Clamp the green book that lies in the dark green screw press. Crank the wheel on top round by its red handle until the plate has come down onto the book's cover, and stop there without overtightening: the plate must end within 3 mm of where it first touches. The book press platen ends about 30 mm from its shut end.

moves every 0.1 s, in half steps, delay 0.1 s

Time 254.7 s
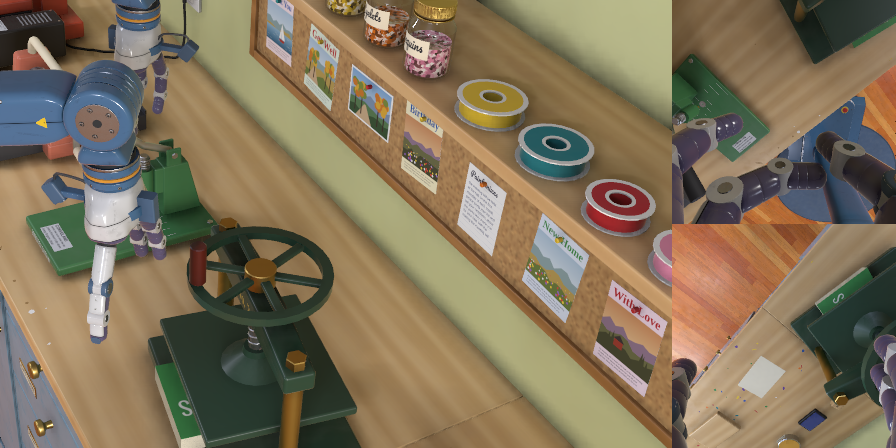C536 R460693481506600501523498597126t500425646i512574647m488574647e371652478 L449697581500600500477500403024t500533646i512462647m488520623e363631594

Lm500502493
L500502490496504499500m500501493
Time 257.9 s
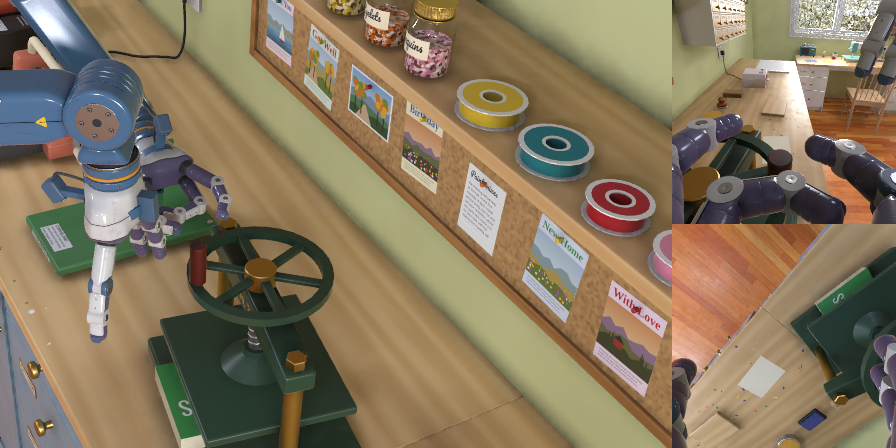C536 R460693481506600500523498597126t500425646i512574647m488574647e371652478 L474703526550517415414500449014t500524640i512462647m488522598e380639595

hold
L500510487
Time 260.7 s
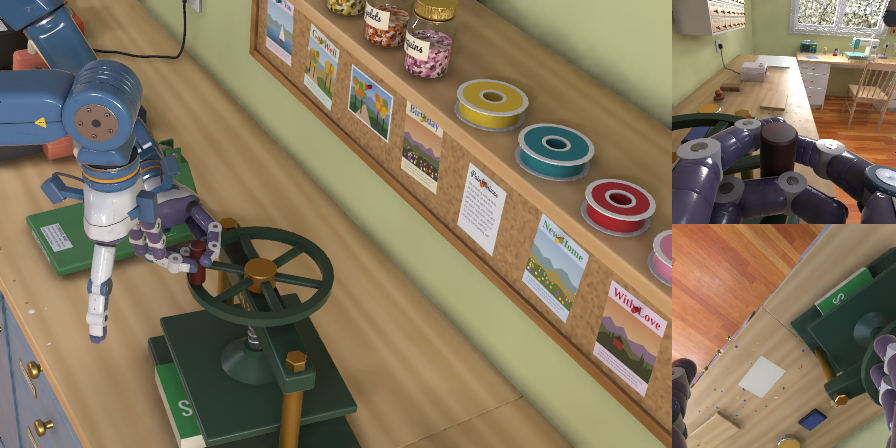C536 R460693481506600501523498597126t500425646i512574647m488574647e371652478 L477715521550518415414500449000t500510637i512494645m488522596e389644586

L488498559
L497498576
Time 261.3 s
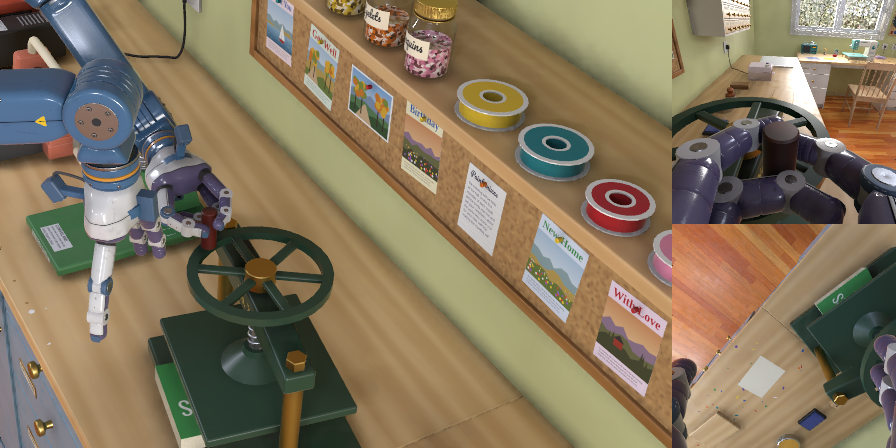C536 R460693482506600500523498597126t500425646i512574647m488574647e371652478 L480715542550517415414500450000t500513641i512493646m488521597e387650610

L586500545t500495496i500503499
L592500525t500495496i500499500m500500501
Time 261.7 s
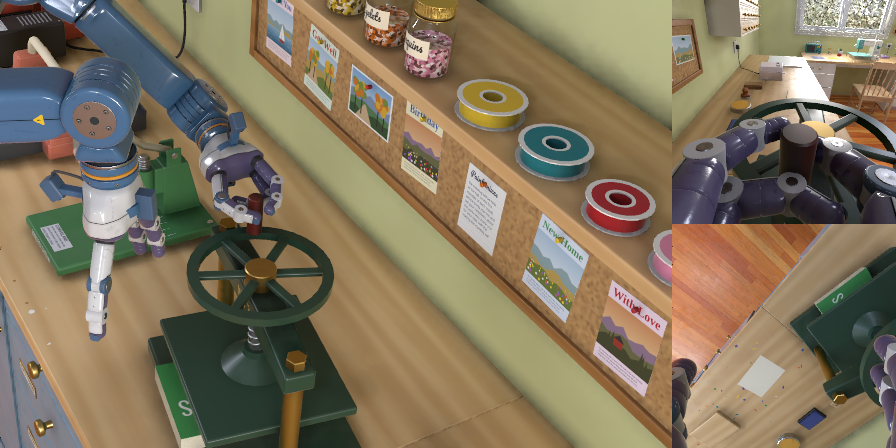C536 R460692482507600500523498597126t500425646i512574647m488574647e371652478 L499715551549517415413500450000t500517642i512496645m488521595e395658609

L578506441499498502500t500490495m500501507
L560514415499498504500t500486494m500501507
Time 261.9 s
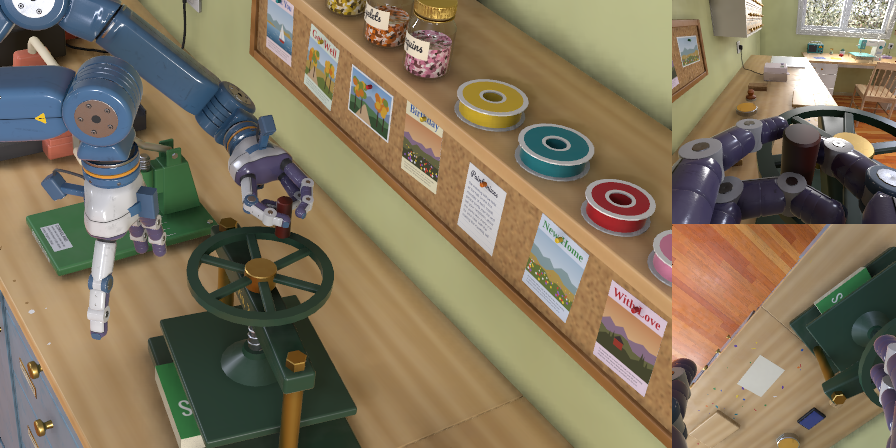C536 R460692482506600500523498597126t500425646i512574647m488574647e371652478 L511715548549518414413499451000t500516641i512495645m488522597e405665598

L542516399t500485493m500501507
L525512398499498502500
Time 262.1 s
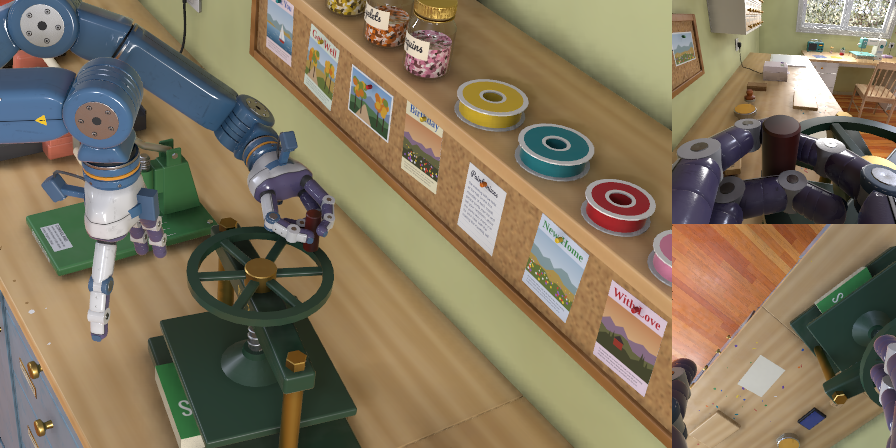C536 R460692481506600500523498597126t500425646i512574647m488574647e371652478 L516716540548519414413498451000t500509639i512493646m488523599e407667593

L506506396t500503502m500497497
L483504399497498500500t500505500i500503499m500495497
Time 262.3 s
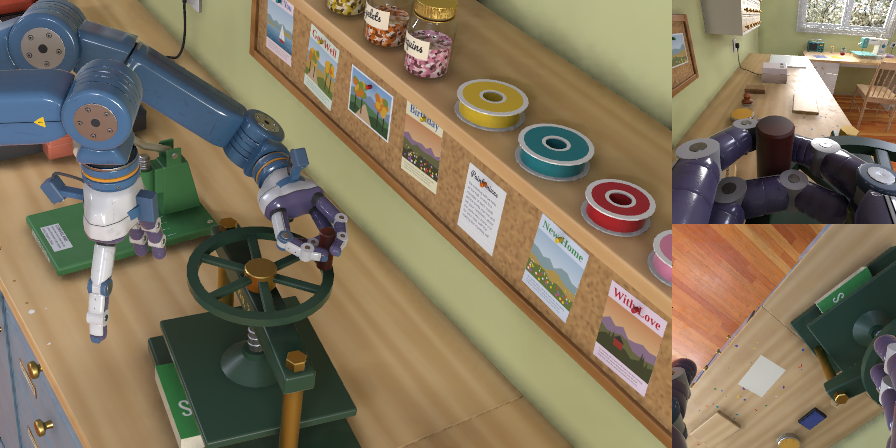C536 R460692481507600501523498597126t500425646i512574647m488574647e371652478 L519716530548518414413499451000t500507638i512493646m488525600e410671585

L460502397498498499500t500505498i500504499m500493499
L440502404i500502500m500493501
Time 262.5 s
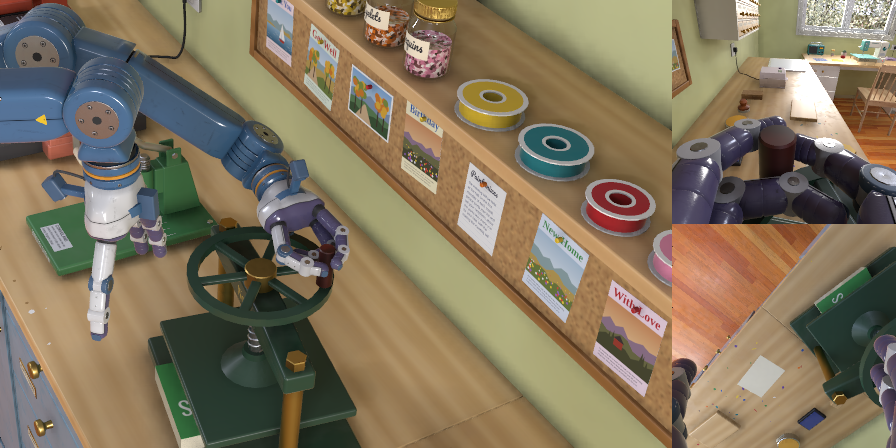C536 R460693482506600500523498597126t500425646i512574647m488574647e371652478 L517714518549517415413500450000t500511638i512494645m488521595e409668575

L419502418t500500501m500495503
L404502437i500501499m500499506
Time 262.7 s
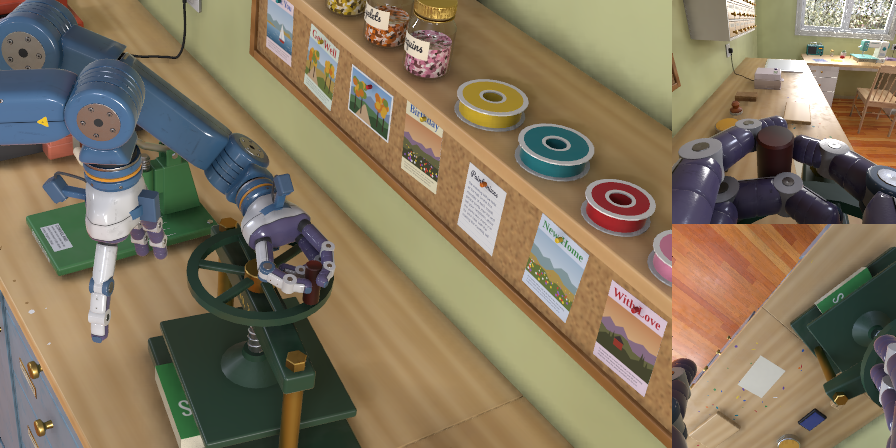C536 R460693481506600500523498597126t500425646i512574647m488574647e371652478 L513714512550517415414500450000t500512637i512494646m488518594e408666573

L395502463498500499500t500498502m500504504
L391500488i500507495m500507500
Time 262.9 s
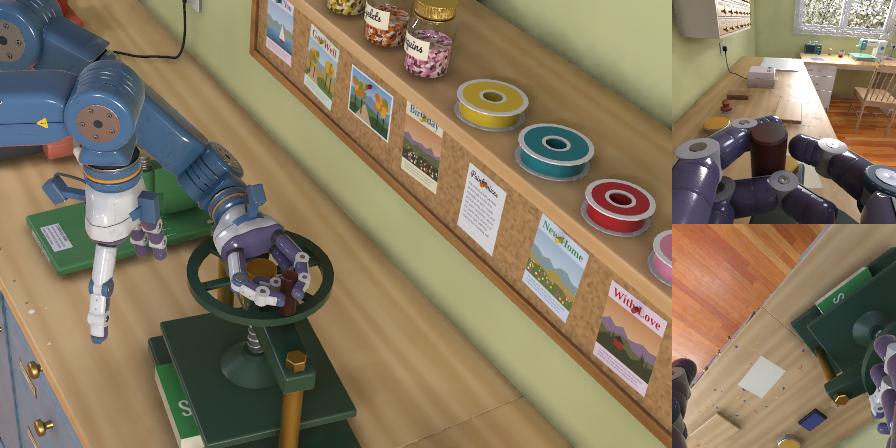C536 R460693481506600501523498597126t500425646i512574647m488574647e371652478 L503715507550518415414500449000t500512639i512490647m488517597e403660569

L394498514t500500501i500510494m500509498
L399496534t500500501i500511493
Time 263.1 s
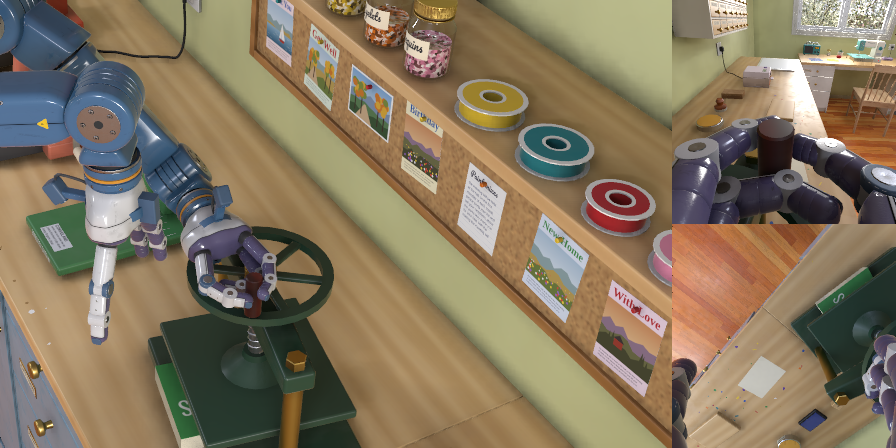C536 R460693481506600501523498597126t500425646i512574647m488574647e371652478 L493715506550517415414500449000t500511639i512493645m488522598e398653568

L411496558500502500500t500499500i500510495m500500499
L427498576i500507498m500495501
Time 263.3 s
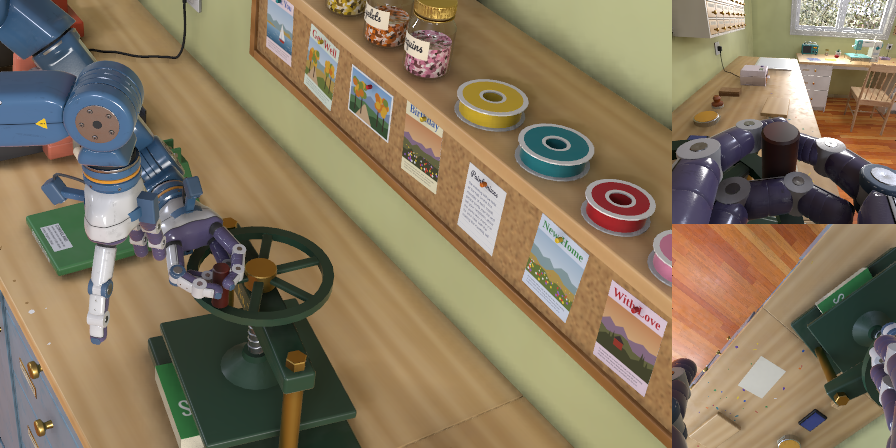C536 R460693481506600501523498597126t500425646i512574647m488574647e371652478 L482715513551517415414500449000t500511640i512497643m488526596e391645575

L449498587i500503501m500491502
L469498594i500499503m500491503
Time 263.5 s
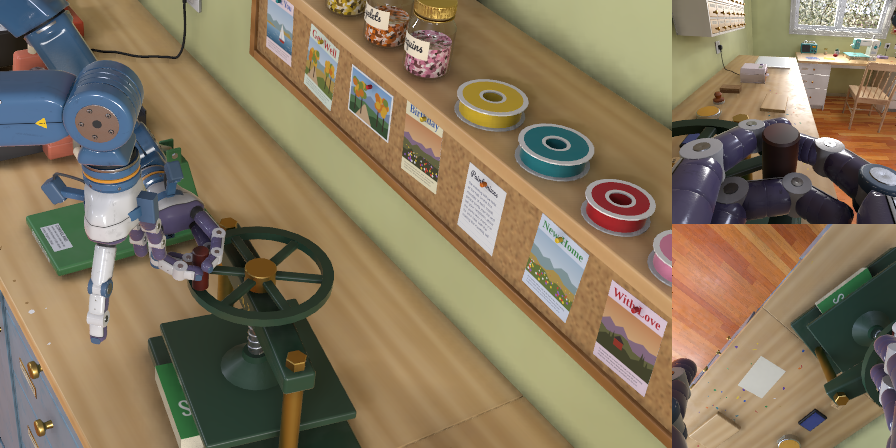C536 R460693481506600501523498597126t500425646i512574647m488574647e371652478 L476715522550517415414500449000t500510640i512496645m488522595e389644588

L496498595i500498503m500491505
L517500596t500499498i500498501m500495506
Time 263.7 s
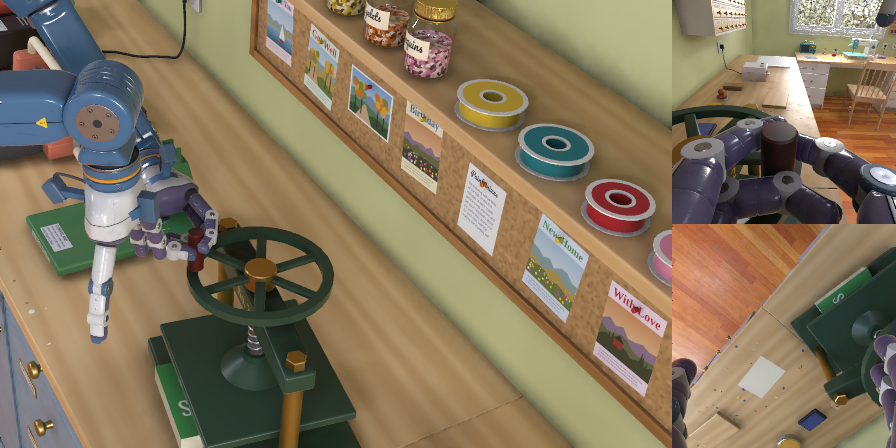C536 R460693481506600501523498597126t500425646i512574647m488574647e371652478 L475715530550517415414500450000t500511640i512494647m488518596e388645595

L542500587t500498497i500499499m500501506
L563500576
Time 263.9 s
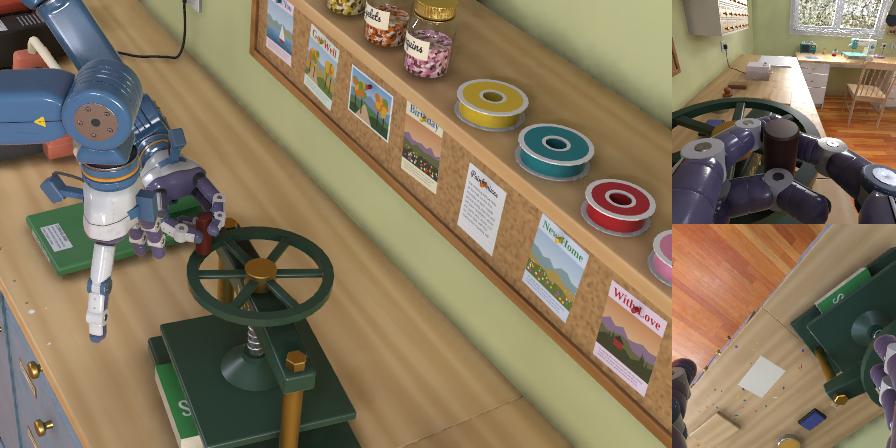C536 R460692482506600501523498597126t500425646i512574647m488574647e371652478 L480715542549517415413500450000t500513640i512492648m488515601e387651612

L580500556500498500500t500494497i500503496m500509497
L594500539t500488494i500504496m500509496
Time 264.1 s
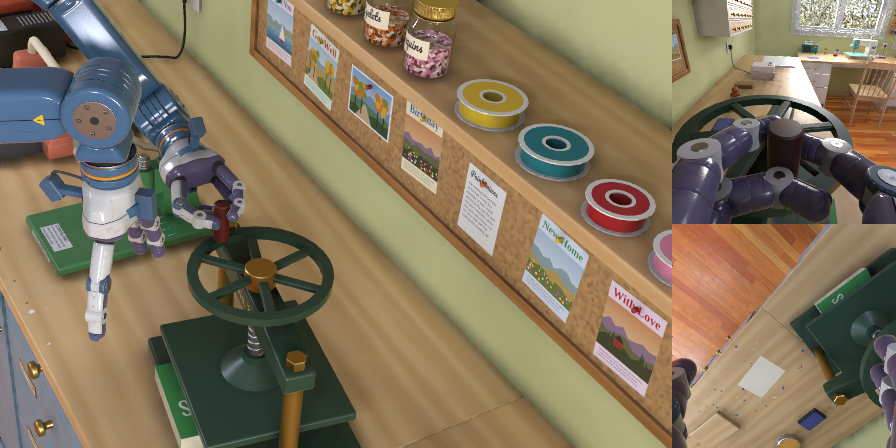C536 R460692482506600500523498597126t500425646i512574647m488574647e371652478 L485715548549517415413500450000t500515640i512492647m488517602e388653614

L599500512t500486493i500506495m500508495
L599500492t500485492i500507496m500504495
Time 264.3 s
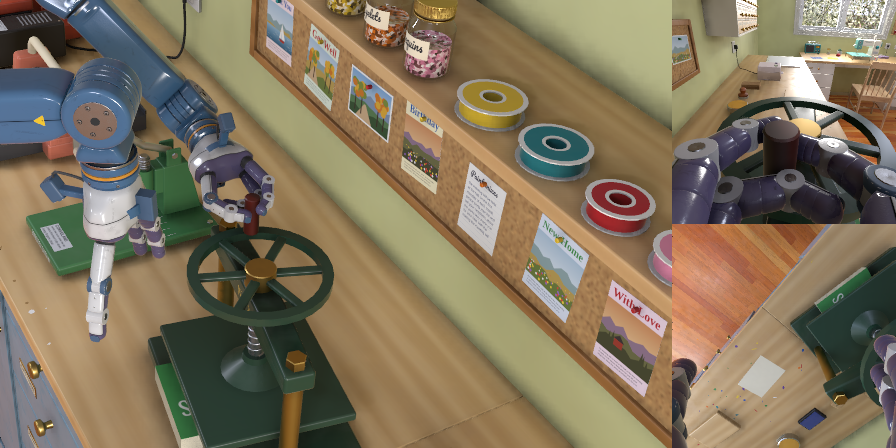C536 R460693481506600501523498597126t500425646i512574647m488574647e371652478 L498715550549518415413500450000t500511638i512493644m488524598e397658608

L587502468t500486492m500499498
L573508450498498503500i500504500m500495500
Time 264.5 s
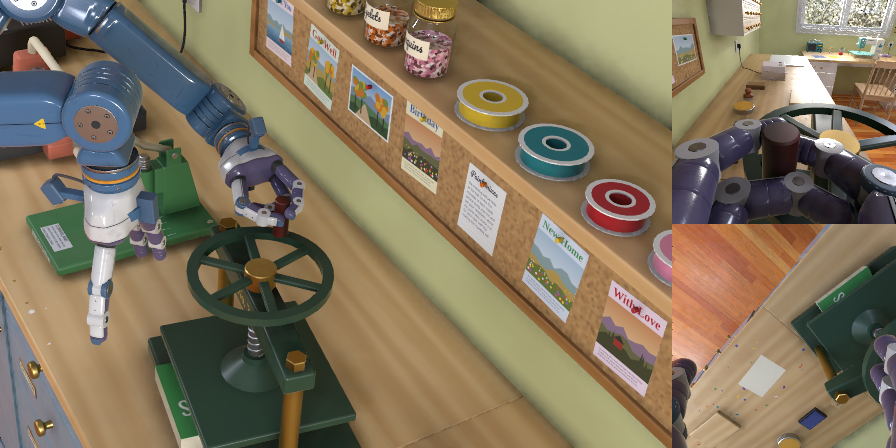C536 R460693481507600501523498597126t500425646i512574647m488574647e371652478 L506715548549518415413500450000t500509638i512496643m488526595e400661604

L558512426
L542516409498498503500t500505503i500494505m500494507
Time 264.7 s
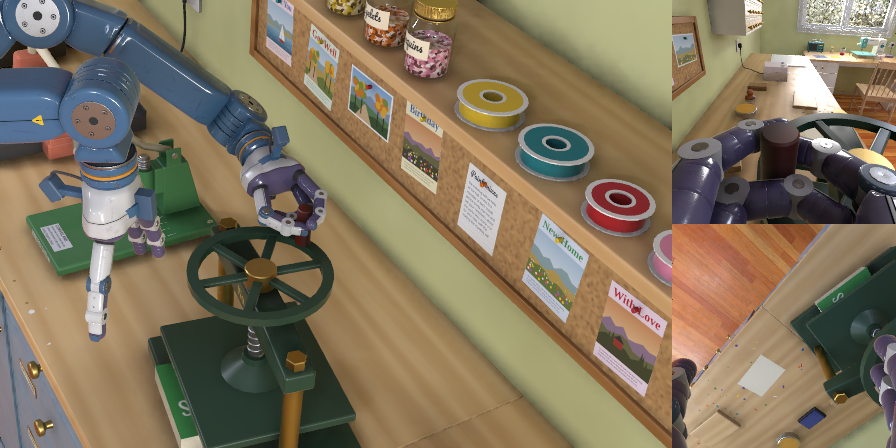C536 R460692482507600500523498597126t500425646i512574647m488574647e371652478 L513715543548518414413499451000t500507637i512497643m488524593e406665596

L522516396t500506502i500491505m500494511
L499514389t500508501i500490504m500494513
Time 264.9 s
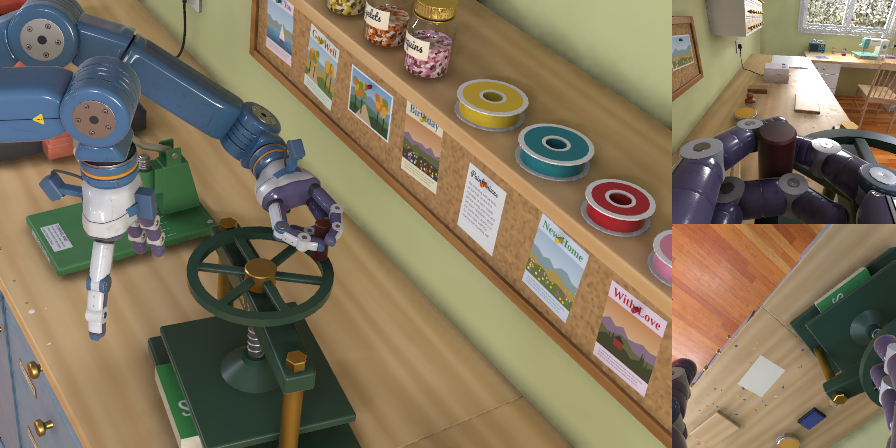C536 R460692482507600500523498597126t500425646i512574647m488574647e371652478 L518715535549518415413499450000t500509639i512494646m488521595e409670588

L474506389499500502500t500504498i500497501m500495512
L453498396498500499500t500499496i500503498m500497510
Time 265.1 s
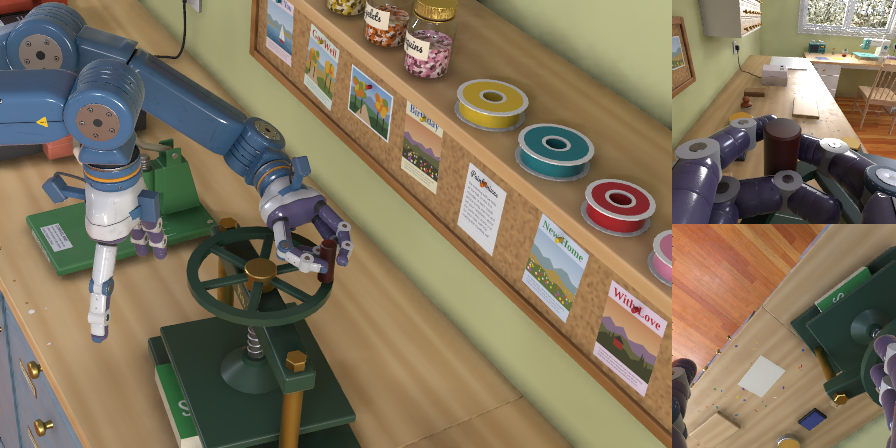C536 R460693481506600500523498597126t500425646i512574647m488574647e371652478 L519715522549518415413500450000t500516639i512488649m488520600e410670577

L431500410498500499500t500492495i500506497m500499507
L413506419
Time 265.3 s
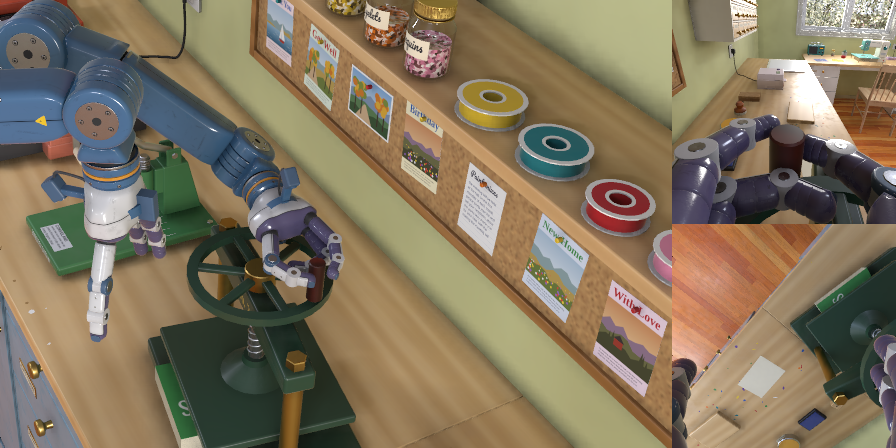C536 R460693482506600500523498597126t500425646i512574647m488574647e371652478 L515714515550517415414501450000t500518639i512490647m488519603e409668575

L401510435t500486499m500505488
L396504458t500486499i500509496m500505486
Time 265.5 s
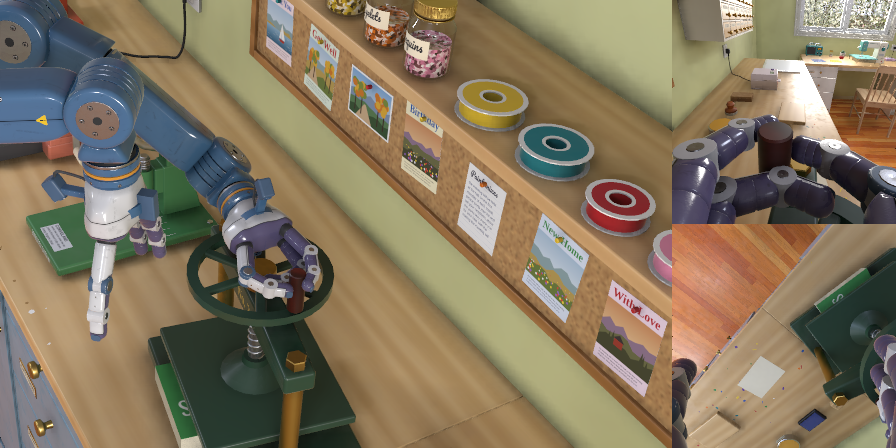C536 R460693481506600500523498597126t500425646i512574647m488574647e371652478 L504715508550517415414500449000t500509636i512488648m488520602e402658569

L393500492t500487499i500514493
L393498522t500493499i500518491
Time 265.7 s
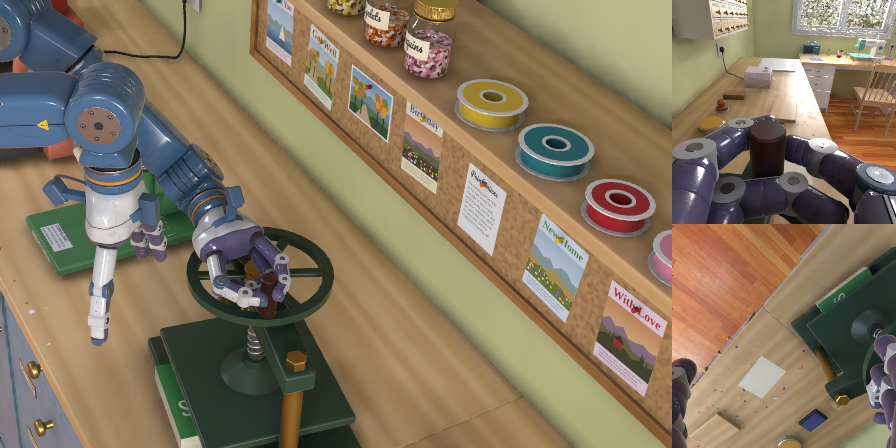C536 R460693481506600501524498597126t500425646i512574647m488574647e371652478 L497715505550517415414500449000t500504638i512489647m488523594e400655568

L401498551t500498498i500521490
L413496572497500500500t500505498i500517491
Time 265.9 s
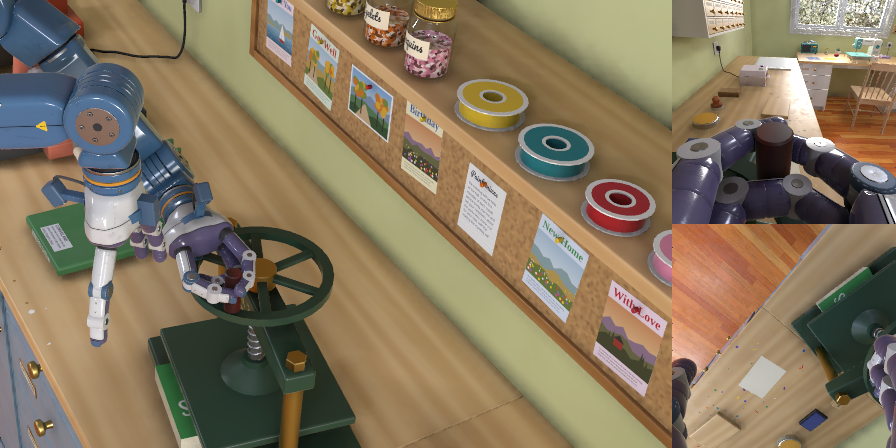C536 R460693481506600501523498597126t500425646i512574647m488574647e371652478 L485715510550518415414501449000t500505639i512498643m488523592e393647572

L433498585
L455498589t500505500i500489504
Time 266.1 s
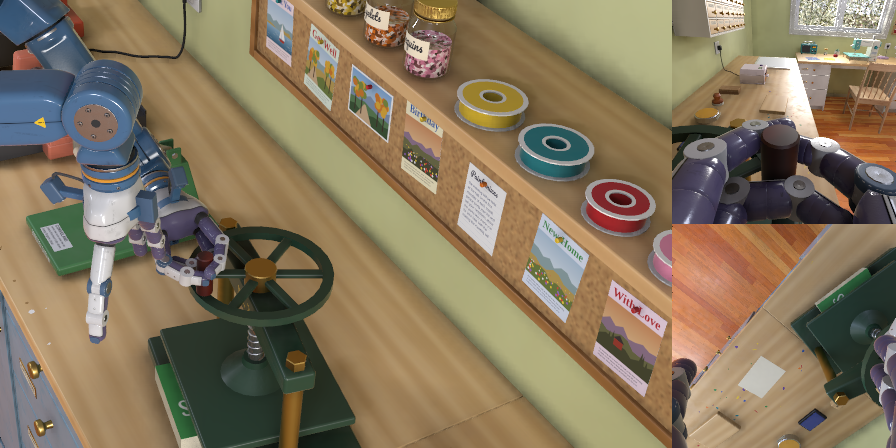C536 R460693481506600501523498597126t500425646i512574647m488574647e371652478 L479715517551517415414500449000t500508638i512501642m488524591e391645576

L478498589500502500500t500502502i500481507
L497498586i500478507
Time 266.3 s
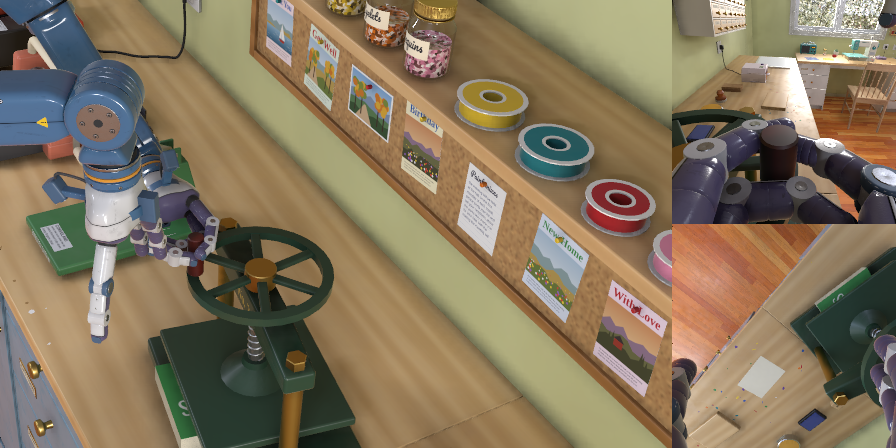C536 R460693481506600501523498597126t500425646i512574647m488574647e371652478 L476715526550517415414500449000t500510638i512496645m488524590e389644590

L515498577t500498500
L526500562t500493495i500503499
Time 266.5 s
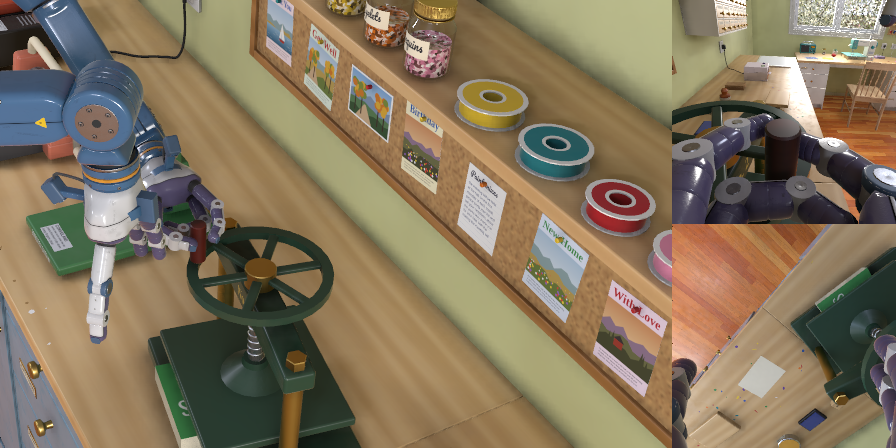C536 R460692481506600501523498597126t500425646i512574647m488574647e371652478 L477715537549517415414500450000t500514641i512481649m488524591e387649607

L521500536t500492495i500511497
Lt500492495i500513496
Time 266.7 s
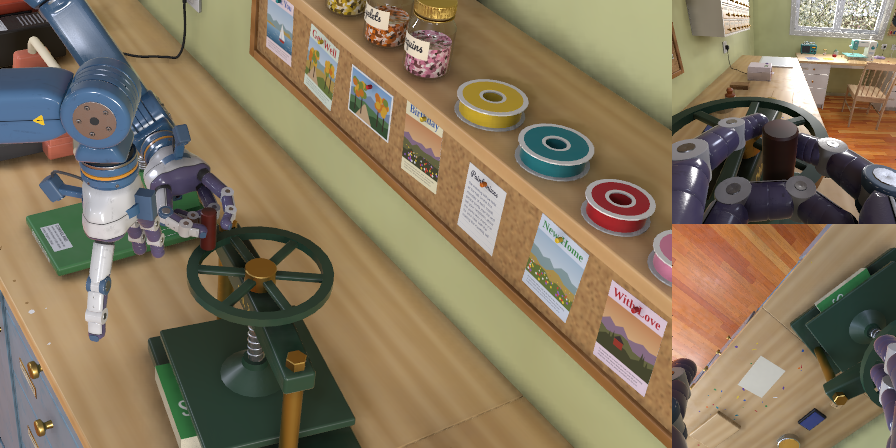C536 R460692482506600500523498597126t500425646i512574647m488574647e371652478 L479715541549517415413500450000t500511639i512483649m488524591e387650610

Lt500494494
Li500505498
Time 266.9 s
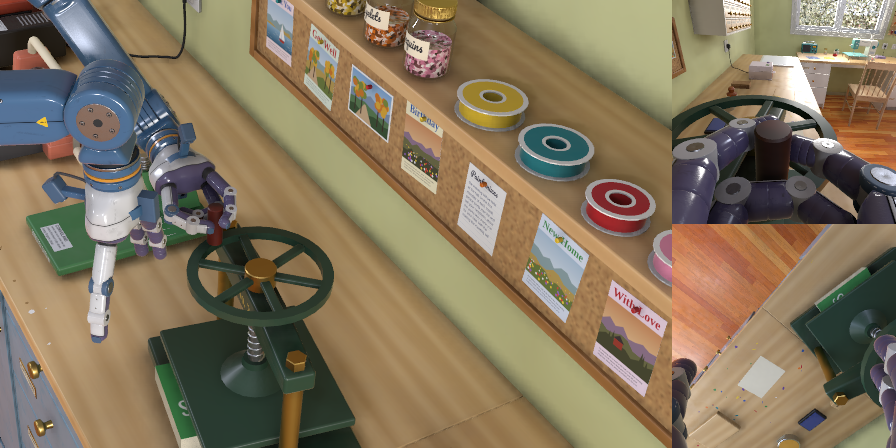C536 R460693481506600500523498597126t500425646i512574647m488574647e371652478 L480715542549517415414500450000t500508637i512491647m488524591e387651612

L498498503i500506497
L509498517t500499498i500508497
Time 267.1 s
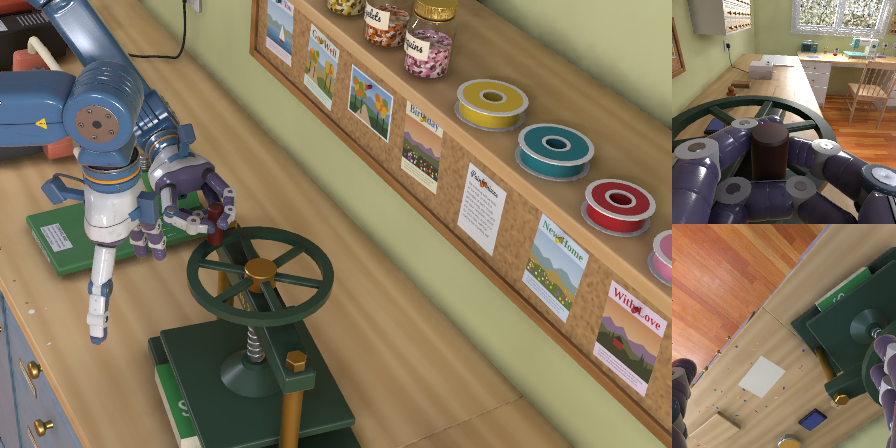C536 R460693481506600501523498597126t500425646i512574647m488574647e371652478 L480715541549517415414500450000t500506634i512492646m488524591e387651612

L523498530t500501499i500509497
L540498540t500502501i500509497
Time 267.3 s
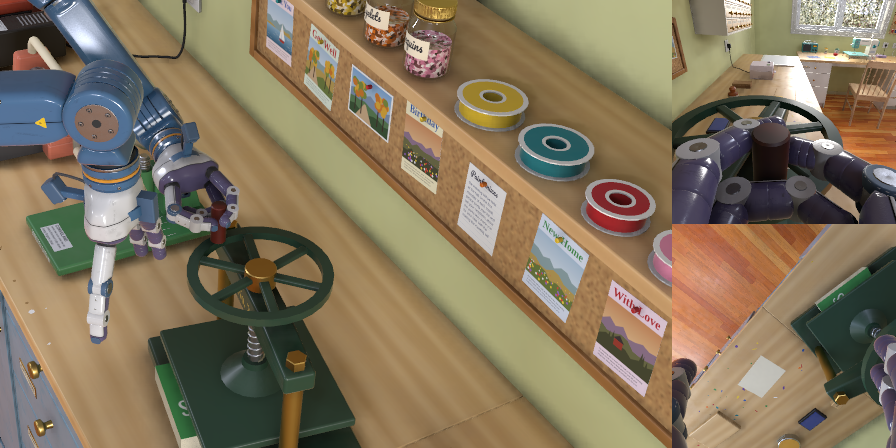C536 R460693481506600501523498597126t500425646i512574647m488574647e371652478 L483715544549517415413500450000t500508634i512495645m488524591e388652613

L556498542t500501502
L570498533t500498502i500504498
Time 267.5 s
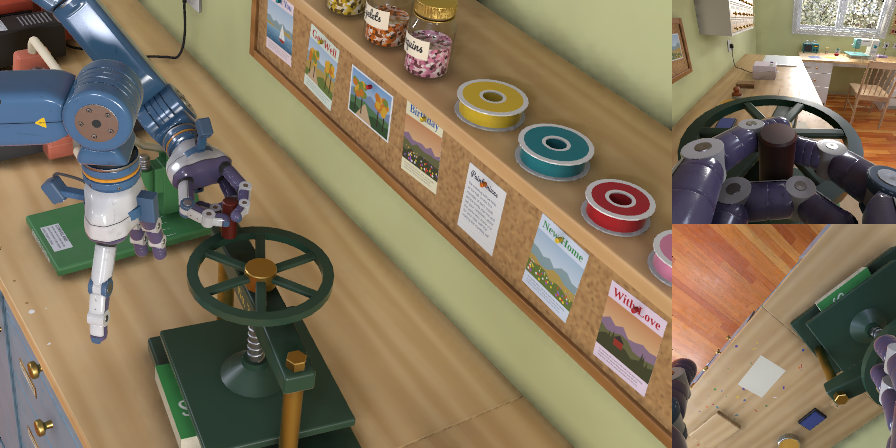C536 R460693481506600501523498597126t500425646i512574647m488574647e371652478 L489715548549517415413500450000t500512637i512498644m488524591e391655612

L583500520
L587500501t500496501i500493502
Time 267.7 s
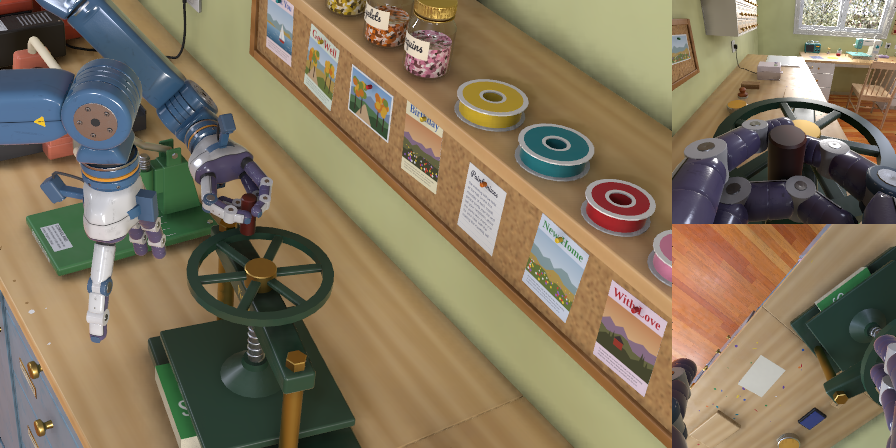C536 R460692481507600501523498597126t500425646i512574647m488574647e371652478 L495715550549517415413500450000t500513639i512500643m488524591e393656611

L584502479t500493499i500492503
L572508452499498502500t500489495i500494502
